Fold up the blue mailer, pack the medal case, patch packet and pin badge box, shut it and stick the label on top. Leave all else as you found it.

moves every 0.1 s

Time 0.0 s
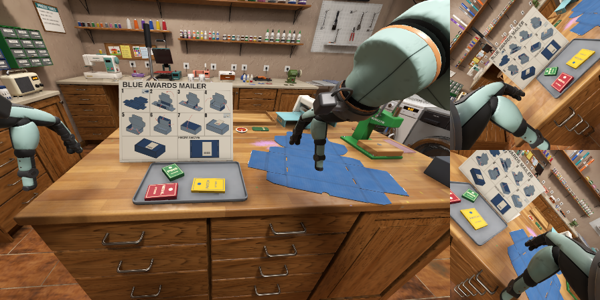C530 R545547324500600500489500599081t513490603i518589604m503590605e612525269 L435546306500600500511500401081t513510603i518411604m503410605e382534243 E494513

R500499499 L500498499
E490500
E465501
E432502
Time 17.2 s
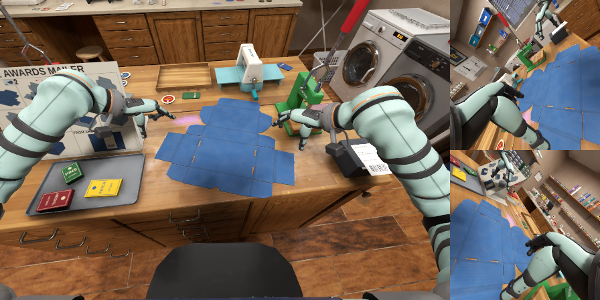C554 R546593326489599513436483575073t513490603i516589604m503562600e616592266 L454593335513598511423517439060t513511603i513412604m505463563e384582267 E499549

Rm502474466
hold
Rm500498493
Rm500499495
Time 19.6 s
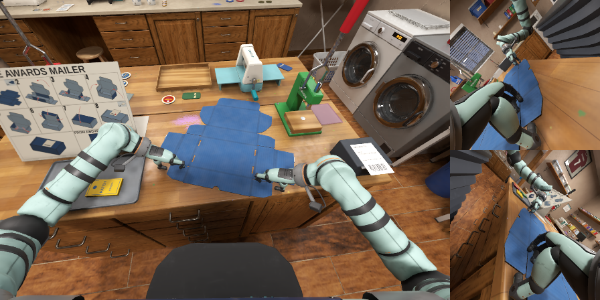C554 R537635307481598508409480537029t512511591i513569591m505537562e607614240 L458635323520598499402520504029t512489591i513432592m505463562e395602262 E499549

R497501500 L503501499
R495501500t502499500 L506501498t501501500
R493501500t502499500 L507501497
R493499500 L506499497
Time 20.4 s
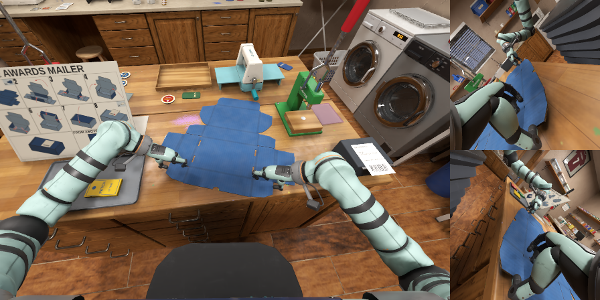C554 R534630307482598508410480539033t513507591i513569591m505537562e606614242 L461630321520598500402520501033t512493591i513432592m505463562e395601261 E499549

R491482501500503501500t501503499e495500511 L510482497500497499500
R489484502500504500500t501504499e492502512 L512484497500496499500
R485486503500504501500t501504499 L516485497500495499500t502495499
R481488504500505501500t501505499 L520488496499495499500t502495499
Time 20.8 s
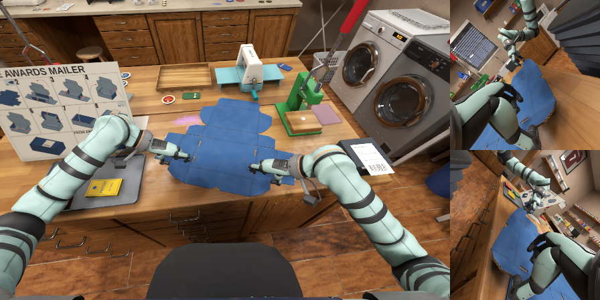C554 R530623309482598509412480544033t512508591i513569591m505537562e605613248 L465623322520598502402520496032t512492591i513432592m505463562e394599264 E499549

R478492506500507501500 L523492496499493499500
R478497507500508501500t503505499 L523498497500492499500t503496499
R485502505500506501500t503503499 L515503498500495498500
R493505504t503500500 L506506500
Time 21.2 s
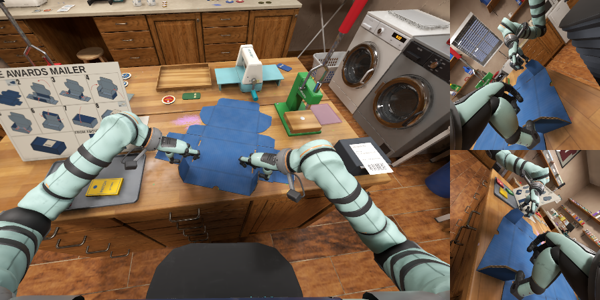C554 R523619311484598511417481552025t512515589i513569591m505537562e599615256 L472619321520598503403520488025t512485589i513432592m505463562e395600267 E499549

Rt503497501 Lt503503501
Rt502495501 Lt503505502
Rt502494502 Lt502507502
R496506502501501501500t502493502 L504506500499498499500t502509502
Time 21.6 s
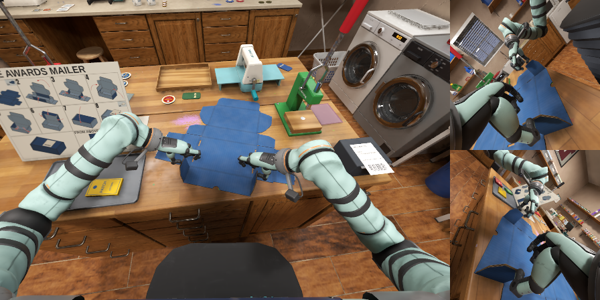C554 R522619311483598511417480552025t513515589i513569591m505537562e599615256 L473618321520598503403521487024t514483589i513432592m505463562e396600266 E499549

R488508505501505501500t502492502 L513508499499494499500t502510502
R481511507500509501500 L519511499500491499500t502510502e513516494
R480516507500510501500t501490502 L520513499500490499500t501508501e515519492
R482512505501510501500 L518510498500490499500
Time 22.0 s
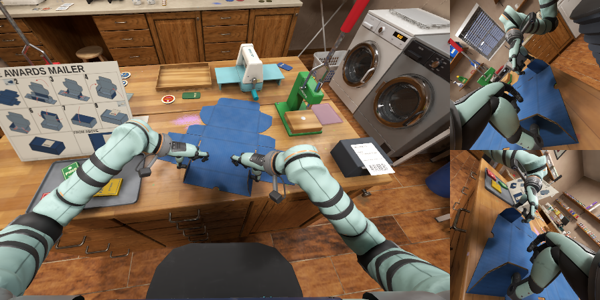C554 R516622313484598512423480561032t515508591i513569591m505537562e591619253 L480622319520598504405520476034t515494591i513431592m505463562e400605264 E499549

R486513503501511501500t499498500 L516511496501489499500t499501500
R489515501501511501500t499500500 L513514495501489500500t499499499
R493518501501511500500t499501499 L508518497501489500500t499498499
R497516501500509500500t499502499 L504517500500491500500t499498499
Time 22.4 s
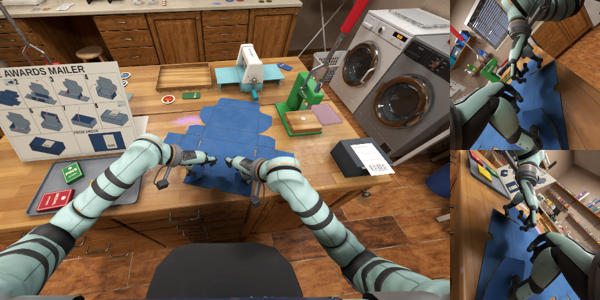C554 R511630315486598515434479572034t514506591i513569591m505537562e582624248 L485630319519598508410521461033t514493591i513431592m505463562e405611259 E499549

R500509501500505500500t499502499 L502509501500495500500t499498499
R501495500501498500500t499502499 L500495500501501500500t499498499
R502476497500490500500t500502499 L498475498500510500500
R508462495500485500500t500502499e516488526 L491462499500516500500e484475524
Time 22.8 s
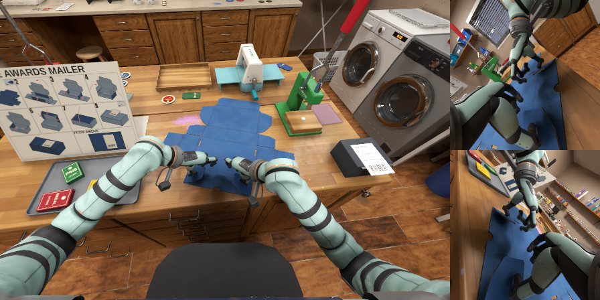C554 R511627315486598515432479571031t513509591i513569591m505537562e582623250 L485627319519598508409521463031t513490591i513431592m505463562e404610261 E499549

R520461492500483500500t500501500e528483523 L479461501500517500500e479472520
R528470488499484499500e536481514 L470470501500515501500e477472513
R528486482497488497500 L469486498499513504500e480477505
R522502481497491496500 L474502495499510505500e486487499
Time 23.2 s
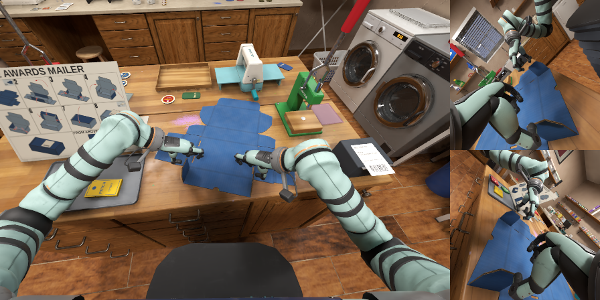C554 R521616309485598510418482554030t513510591i513569591m505537562e595616255 L474616319518598503403518485030t513490591i513431592m505463562e395599266 E499549

R514517486497494496500 L483516496499506504500e495500494
R508521492498497498500 L491520498
R503511497 L496511499499501501500
R501502499
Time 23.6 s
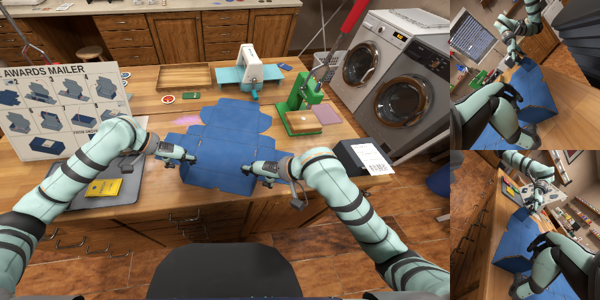C554 R525623306487599507414486550030t513510591i513569591m505537562e599616250 L469623318514599501402514490030t513490591i513431592m505463562e394599264 E499549

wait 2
R500499499
hold
L501499500
hold
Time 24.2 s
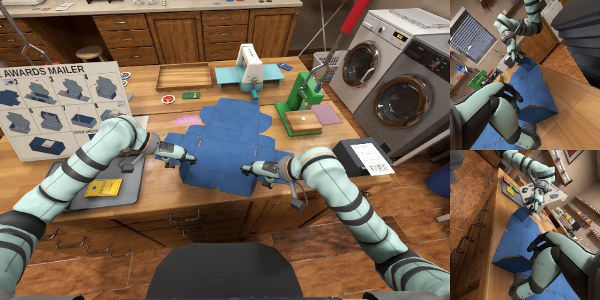C554 R525623306488599507414486550030t513510591i513569591m505537562e599616250 L469623318514599501402514490030t513490591i513431592m505464562e394599264 E499549

Rm501500500
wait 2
Rt501505500i500496500 Lt501496500i500505500
Rt501506500i500495500 Lt501495500
Ri500495500m499500500 Li501505500
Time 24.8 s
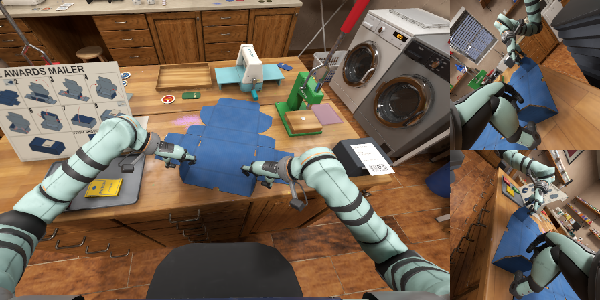C554 R525623306488599507414486550024t513515591i513565591m506537562e599616250 L469623318514599501402514490025t513487591i513436592m505464562e394599264 E499549

Ri501495500 Lt501496500i501505500
Ri500495500 Lt500497500i500505500
Rt500501500i500495500 Li500505500
Rt500496500i501495500 Lt500498500i500505500
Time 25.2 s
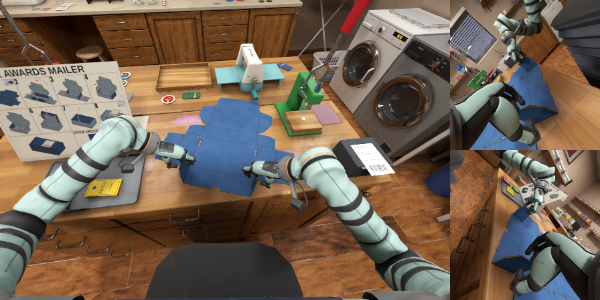C554 R525623306488599507414486550019t513517591i514560591m505537562e599616250 L469623318514599501402514490018t513483591i514441592m505464562e394599264 E499549

Ri501495500 Lt501498500i501505500
Ri501495500 Lt501496500i501505500
Ri500495500 Li501505500
Ri500495500 Lt500496500i500505500
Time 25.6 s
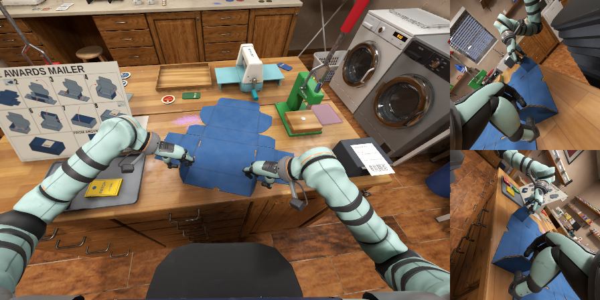C554 R525623306488599507414486550020t513513591i515554592m505536562e599616250 L469623318514599501402514490012t514479591i515447592m505464562e394599264 E499549

Ri500495500 Lt500496500i500505500
Ri501495500 Lt500496500i500505500
Ri501495500 Lt501496500i501505500
Ri501495500 Lt501496500i501506500
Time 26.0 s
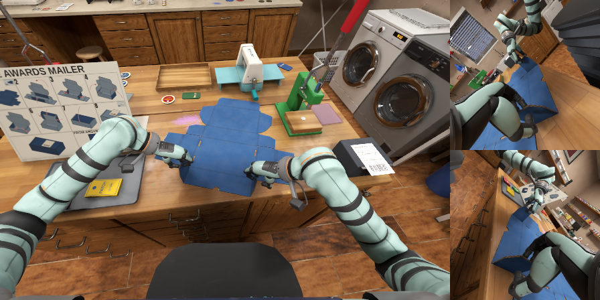C554 R525623306488599507414486550017t513513591i516549592m505536562e599616250 L469623318514599501402514490005t515475591i515453592m505464562e394599264 E499549

Ri500495500 Lt500496499i501506499
Ri500495500 Lt500496499
Rt500502499i500499499 Lt499496500
Rt500506499i501497498m500500499 Lt500496500i499500500
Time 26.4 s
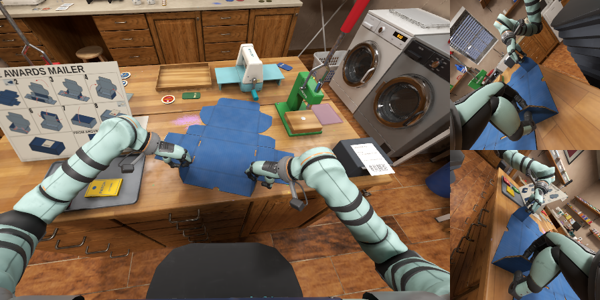C554 R525623306488599507414486550014t514514590i516545592m505536562e599616250 L469623318514599501402514490000t514471591i516457592m505464562e394599264 E499549

Rt500510498i501494496m500500497 Lt500498500
Rt501510498i502492495 Lt501498498i501503498
Rt501509498i502492496m500500497 Lt501495497i502507496m500500498
Rt501501501i500502503m500500503 Lt501492496i502510494m500500497
